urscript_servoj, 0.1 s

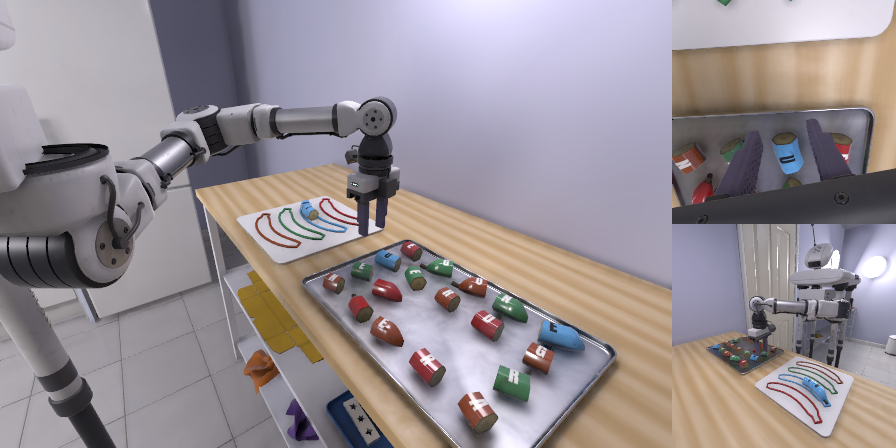R joints -55 101 83 105 78 94 29, 721 16 80, 0 1 -100, 98 18 0, 44. Torso joints 568. Base. Camera 326 -458 379, 49 76 -43, 84 -55 -2
servoj([-0.9684, 1.7649, 1.4464, 1.8373, 1.3547, 1.6477, 0.5025])
rq_move(153)
set_torso([0.568])
set_base([0.000, 0.000, 0.0000])

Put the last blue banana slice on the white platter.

servoj([-0.8956, 1.7605, 1.4690, 1.8383, 1.3604, 1.6201, 0.3984])
set_base([0.000, 0.000, -0.0002])
